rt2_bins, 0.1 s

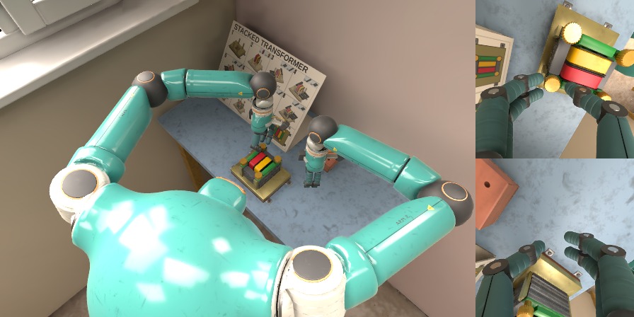R 402 -177 76, -1 0 -100, -94 -34 1, 25, tips 0 -22 145, 12 21 147, -12 20 146. L 443 -6 114, -11 -3 -99, -98 15 10, 27, tips 0 22 145, 12 -22 146, -12 -23 146. Base. Camera -96 -184 916, 48 24 -84, 37 -93 -6

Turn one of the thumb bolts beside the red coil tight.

0 128 128 128 128 128 128 204 128 128 128 128 128 128 128 128 128 128 128 128 133 128 173 200 128 128 128 128 128 128 128 128 128 128 128 128
